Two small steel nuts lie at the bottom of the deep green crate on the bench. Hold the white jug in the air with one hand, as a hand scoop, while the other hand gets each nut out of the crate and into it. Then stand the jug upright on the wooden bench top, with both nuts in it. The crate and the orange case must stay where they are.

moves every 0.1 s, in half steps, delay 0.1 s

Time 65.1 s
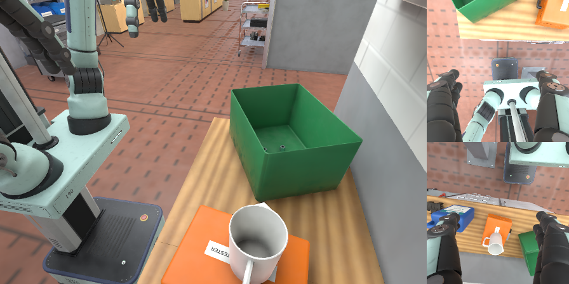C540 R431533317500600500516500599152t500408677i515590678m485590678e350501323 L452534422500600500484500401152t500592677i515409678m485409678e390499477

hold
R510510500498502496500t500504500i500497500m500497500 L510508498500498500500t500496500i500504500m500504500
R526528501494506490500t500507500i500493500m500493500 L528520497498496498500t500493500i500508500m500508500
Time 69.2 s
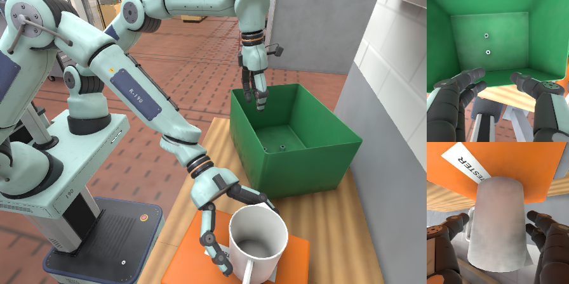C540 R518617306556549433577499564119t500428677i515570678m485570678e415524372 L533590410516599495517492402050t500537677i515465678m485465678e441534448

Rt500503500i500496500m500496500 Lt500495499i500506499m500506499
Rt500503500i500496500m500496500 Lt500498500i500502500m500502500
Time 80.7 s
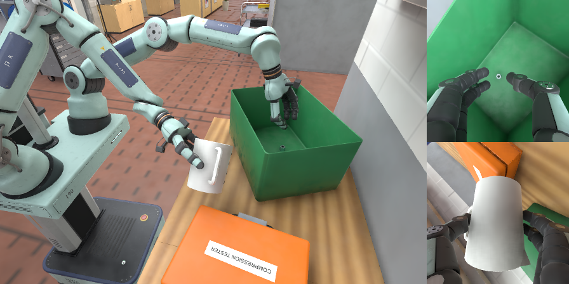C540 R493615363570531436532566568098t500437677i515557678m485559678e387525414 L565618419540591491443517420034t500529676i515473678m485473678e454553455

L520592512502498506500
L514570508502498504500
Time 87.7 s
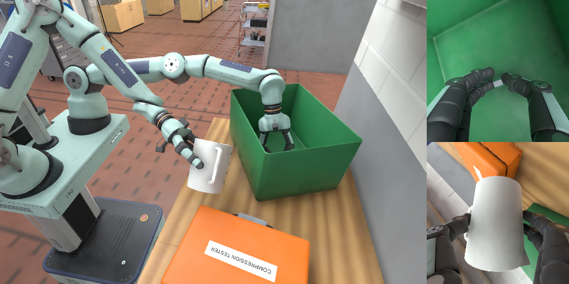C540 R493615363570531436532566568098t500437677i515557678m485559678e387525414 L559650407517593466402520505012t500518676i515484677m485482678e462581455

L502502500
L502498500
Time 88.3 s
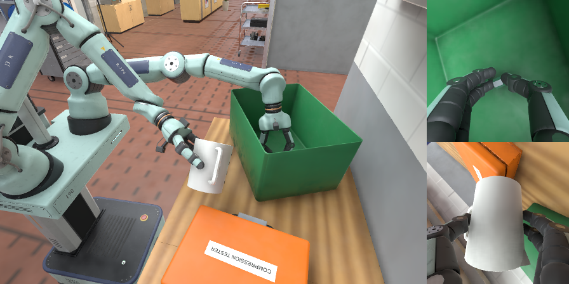C540 R493615363570531436532566568098t500437677i515557678m485559678e387525414 L560647407517593467402520505010t500517676i515487676m485482678e462579455

L498440500498498496500
L500462500498498496500
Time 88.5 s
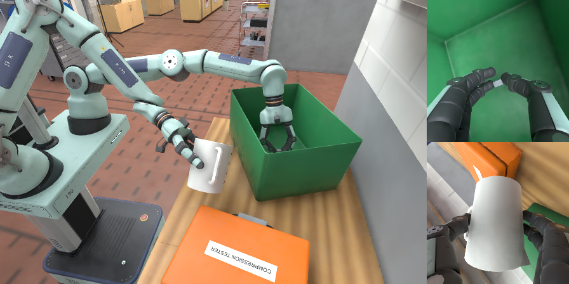C540 R493615363570531436532566568098t500437677i515557678m485559678e387525414 L560640407518593467402521504012t500518676i515486677m485482678e461576455

hold
hold
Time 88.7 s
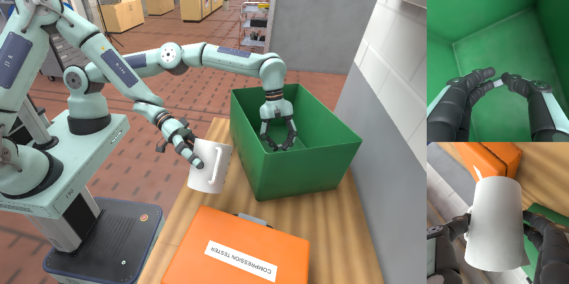C540 R493615363570531436532566567098t500437677i515557678m485559678e387525414 L560636408520592466403522503012t500518676i515486677m485482678e461572457

L500500500
hold
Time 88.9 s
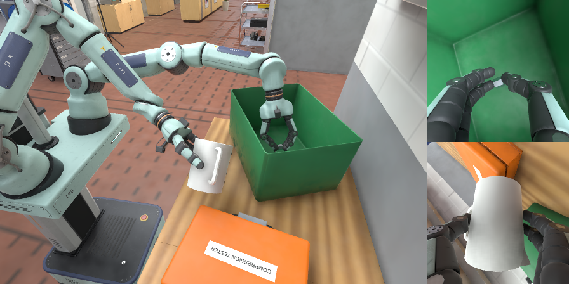C540 R493615363570531436532566568098t500437677i515557678m485559678e387525414 L560636407520592466403522503012t500518676i515486677m485482678e461572456

hold
L498476500498496498500
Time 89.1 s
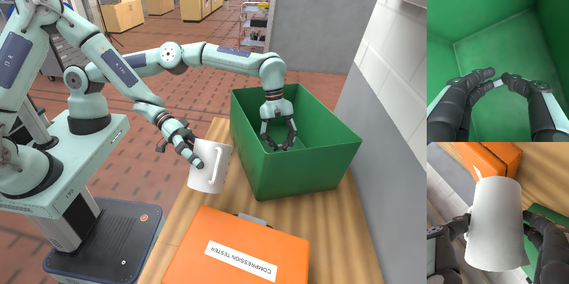C540 R493615363570531436532566568098t500437677i515557678m485559678e387525414 L560636407520592466403522503012t500518676i515486677m485482678e461572457

L498448500496490496500
L498416502494484494500
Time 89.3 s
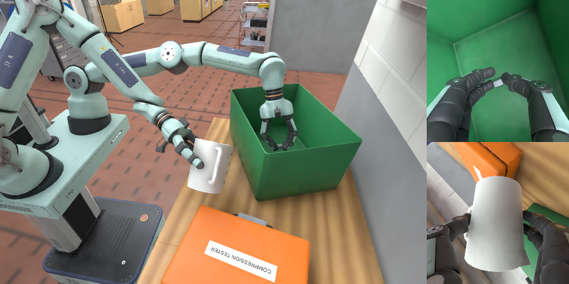C540 R493615363570531436532566568098t500437677i515557678m485559678e387525414 L560635407521592466403523502012t500518676i515486677m485482678e460570458

L496400500492480494500
L498388498490476492500e471424527
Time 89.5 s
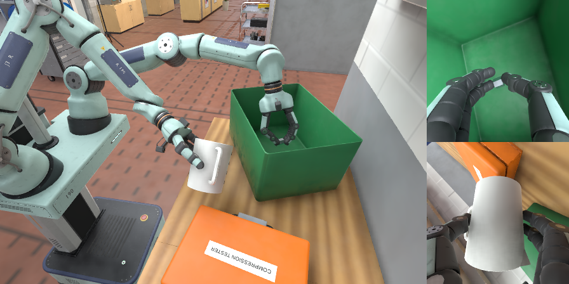C540 R493615363570531436532566567098t500437677i515557678m485559678e387525414 L560626408525590465403525496012t500518676i515486677m485482678e458563460

L496386498490476492500e470432523
L488388496492476496500e466436511
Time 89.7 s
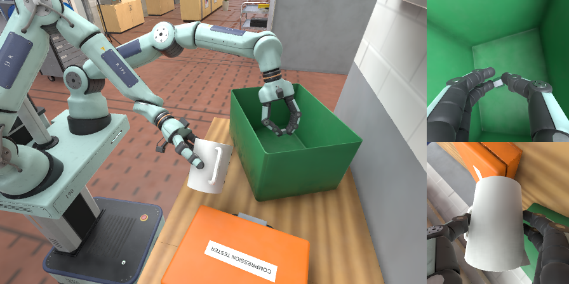C540 R493615363570531436532566568098t500437677i515557678m485559678e387525414 L560615407530589465405527487012t500518676i515486677m485482678e455555463

L476394490492474500500
L450412475496474510500
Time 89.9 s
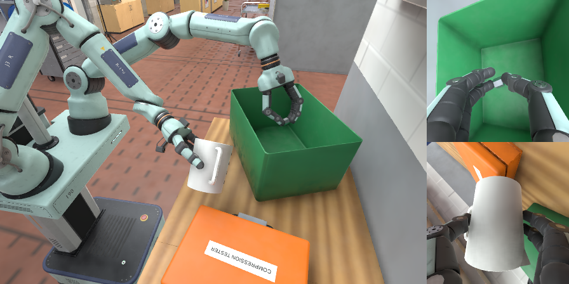C540 R493615363570531436532566567098t500437677i515557678m485559678e387525414 L559603407535587465407529478012t500518676i515485677m485482678e452548464

L425438464498474520500
L409468454501476528500
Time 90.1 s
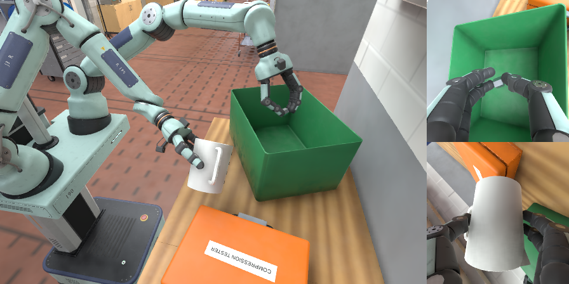C540 R493615363570531436532566567098t500437677i515557678m485559678e387525414 L554593405536587466409526468012t500518676i515485677m485482678e448541464

L403490452503480532500t500497499
L399502448503482534500i500501500m500504499
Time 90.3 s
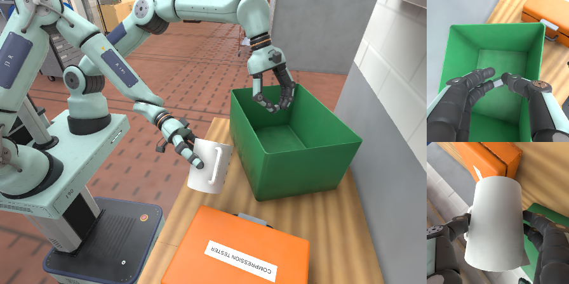C540 R493615363570531436533566567098t500437677i515557678m485559678e387525414 L545589401531590469410517460012t500518676i515485677m485482678e444536461

L399506448503482536500t500496498m500505498
L399508450503482536500t500495498i500502499
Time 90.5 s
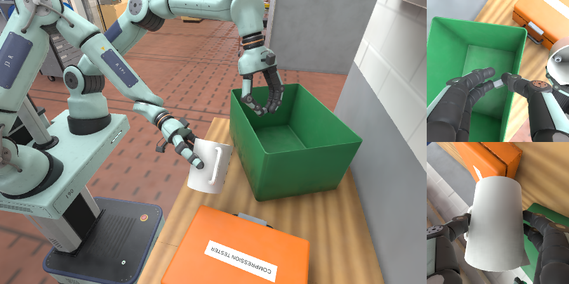C540 R493615363570531436532566567098t500437677i515557678m485559678e387525414 L535589395523593472412508454012t500518676i515485677m485482678e442533458

L399508450503484536500m500506498
L403508452501484534500
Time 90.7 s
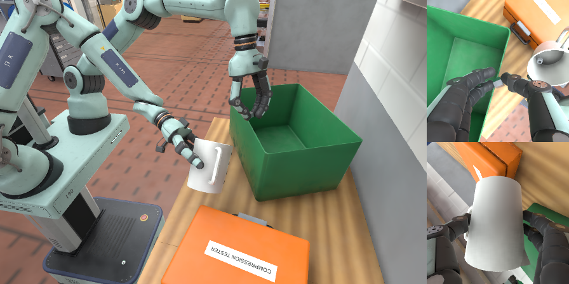C540 R493615363570531436532566567098t500437677i515557678m485559678e387525414 L524590390513596474415497448011t500517676i515486677m485482678e440531455

L409510452501484532500
L431518461502488524500
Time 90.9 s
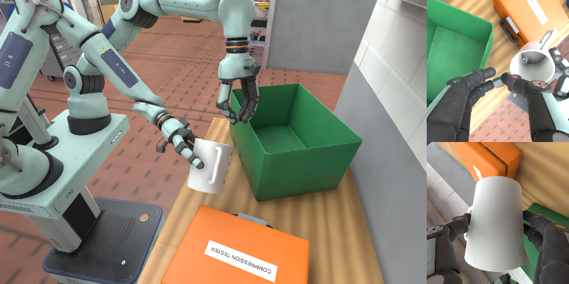C540 R493615363570531436532566568098t500437677i515557678m485559678e387525414 L514591385503597475419488443010t500517676i515487676m485482678e438530453

L453528467502494516500e504508490
L473534473502498510500
